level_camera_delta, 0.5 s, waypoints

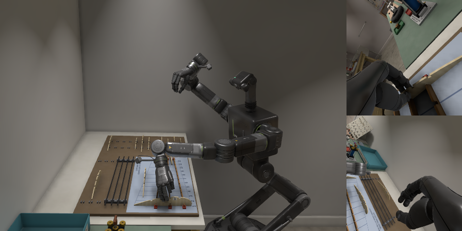R 41 375 1619, -27 94 -21, -73 -34 -59, 14, tips 15 32 125, 23 62 125, 7 61 125, -10 40 66, -22 40 59. L -9 762 1176, 26 96 -7, -3 8 100, 0, tips 15 -39 124, 24 -53 125, 6 -53 125, -10 -42 56, -22 -41 51. Base. Camera 820, 1 31 95, 100 -4 0

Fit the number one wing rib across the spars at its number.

R499500500500500500501t500500499i500500500m500501500r500500499l500500500 L500504500500500501500t502483493i498509496m499509496r500501500l501501501 B500500500
